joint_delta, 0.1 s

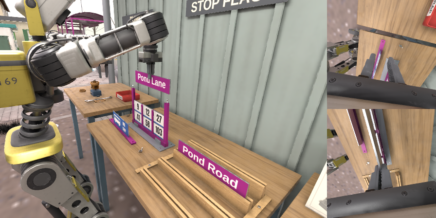R joints 113 17 -101 80 -68 90 152, 474 -49 340, 0 0 -100, 100 -2 0, 3. L joints 134 70 -124 120 106 -90 -46, 357 308 302, 0 0 -100, 100 -2 0, 30. Torso joints 437. Base. Camera -18 -779 493, 58 73 -35, 79 -61 3

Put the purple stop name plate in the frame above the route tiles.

R484473496495492480519497 L500500500501500500500500
